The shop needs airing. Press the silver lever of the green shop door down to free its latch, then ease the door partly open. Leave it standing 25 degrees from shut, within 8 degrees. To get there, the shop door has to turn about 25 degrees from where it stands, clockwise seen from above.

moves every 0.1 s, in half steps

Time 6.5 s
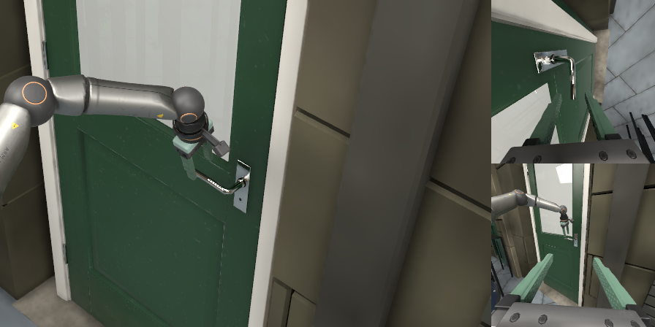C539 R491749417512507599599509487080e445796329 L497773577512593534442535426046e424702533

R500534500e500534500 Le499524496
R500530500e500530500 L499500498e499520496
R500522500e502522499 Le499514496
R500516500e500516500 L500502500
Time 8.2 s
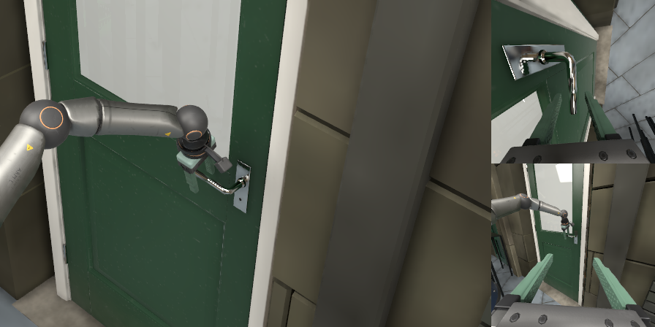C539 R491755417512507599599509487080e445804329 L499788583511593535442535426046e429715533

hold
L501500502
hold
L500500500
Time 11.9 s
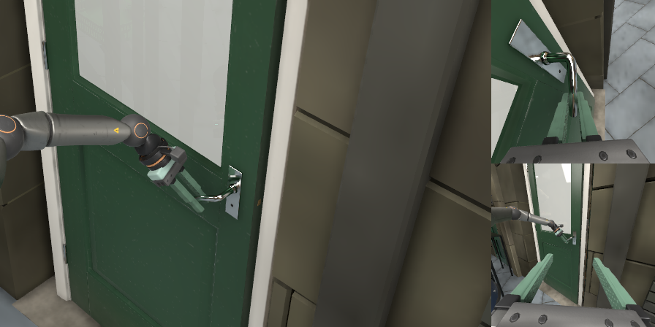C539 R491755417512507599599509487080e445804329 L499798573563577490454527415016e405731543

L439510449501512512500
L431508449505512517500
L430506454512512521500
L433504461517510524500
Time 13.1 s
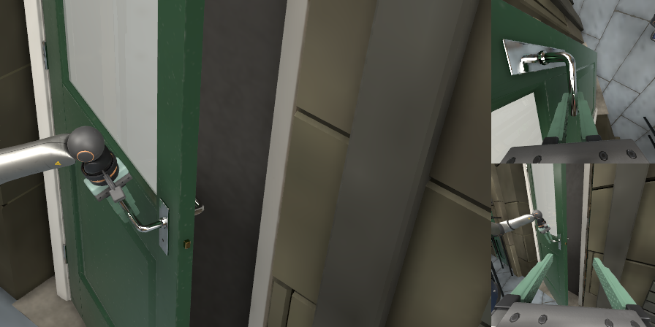C539 R491756417512507599599509487080e445804329 L461789554530593520422536449015e377758537

L435496477515506515500
L444500481510506507500
L454504484506504505500
L463506488501500504500
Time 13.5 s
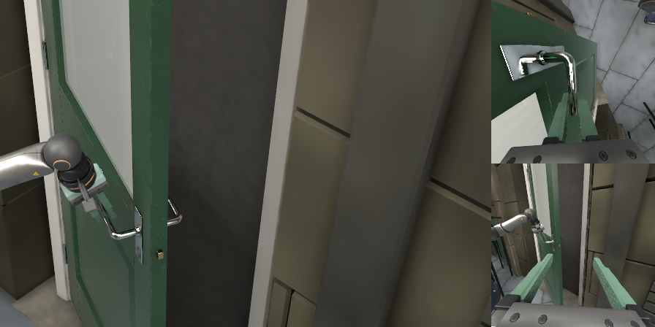C539 R491755417512507599599509487080e445804329 L450788550527593525416535458015e371764533

L475506493499498502500
L484506496
L491506498498496501500
hold
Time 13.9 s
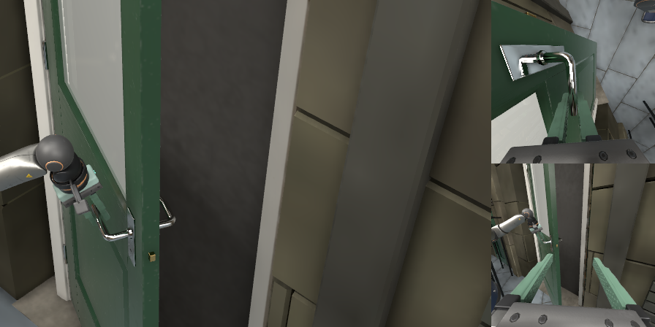C539 R491755417512507599599509487080e445804329 L448788549527593525416535459015e369766531

hold
L496506501498494501531
hold
hold
hold
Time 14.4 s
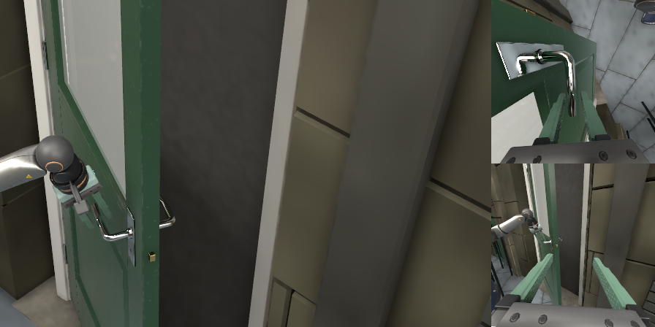C539 R491756417512507599599509487080e445804329 L447789549527593524416535458030e369767530

hold
hold
hold
L497492497
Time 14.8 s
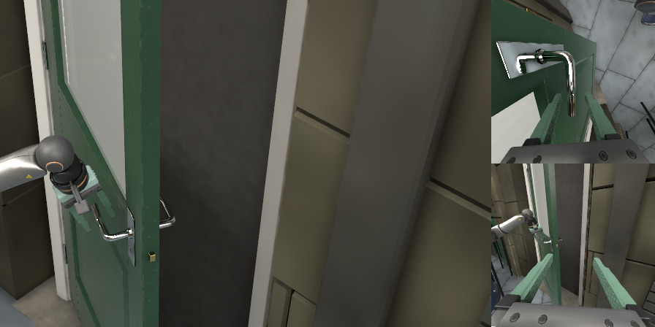C539 R491755417512507599599509487080e445804329 L447789549526593524417535457046e369767530

L494484495
L491468492e500478508
L488454487e497470511
L483442484e501470512
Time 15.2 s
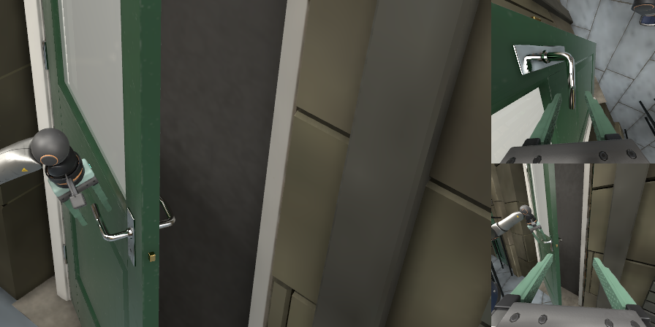C539 R491755417512507599599509487080e445804329 L445782547526593525417535457046e369763532

L480434483e504468513
L482432482e511470516
L482440482e510472514
L486454487e505470509
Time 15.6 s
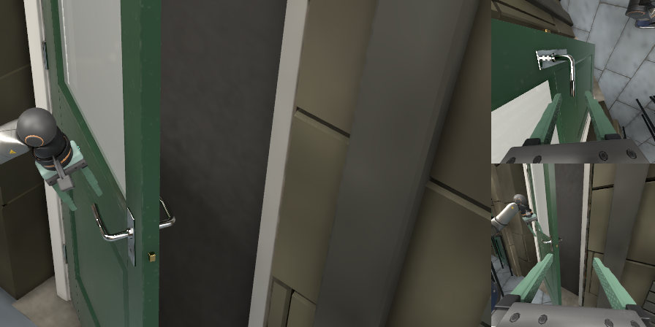C539 R491756417512507599599509487080e445804329 L442768544526593525417535457046e370757535

L491470492e500476506
L497486497e499486502
hold
hold
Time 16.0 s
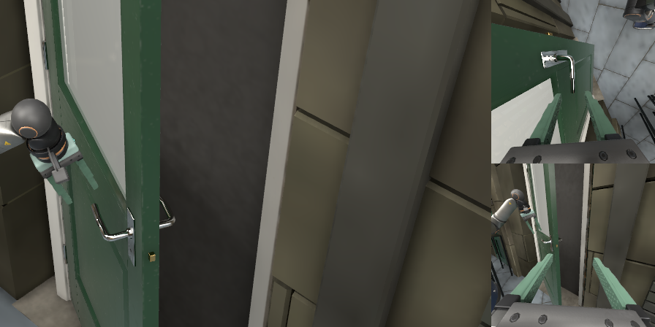C539 R491755417512507599599508487080e445804329 L440764543526593525417535457046e370754535

hold
hold
hold
hold
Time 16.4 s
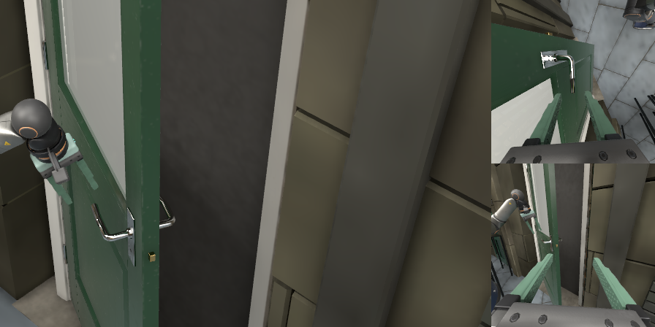C539 R491755417512507599599509487080e445804329 L440764543526593525417535457046e370754535

hold
hold
hold
hold
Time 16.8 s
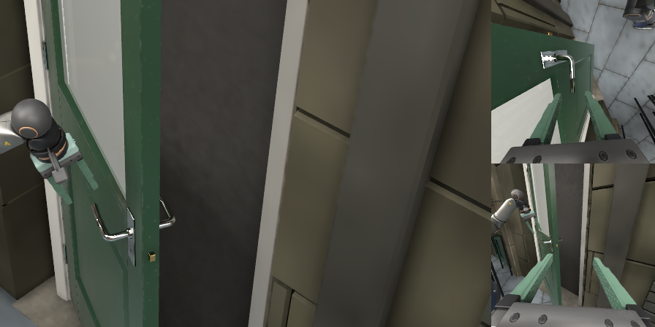C539 R491755417512507599599509487080e445804329 L440764543526593525417535457046e370754535

done
